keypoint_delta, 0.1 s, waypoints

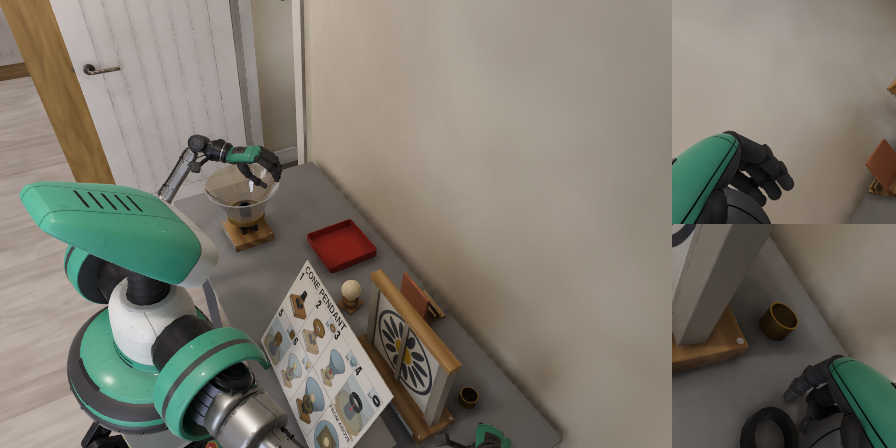R 350 1117 459, 1 100 1, 44 -1 90, 49, tips 15 3 124, 15 90 125, 6 44 74, -10 40 66, -22 39 60. L -173 803 1087, 62 77 -13, -76 63 15, 35, tips 15 -22 124, 21 -72 125, 4 -72 125, -12 -72 121, -28 -75 109. Base. Camera 1141, 1 66 75, 100 -2 0

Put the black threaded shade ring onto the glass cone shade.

R501503499500499507496499498t500499500m500499500r500500499l500500500 L500500500503497499496503501t500501500m499500500r500500500 B500499500
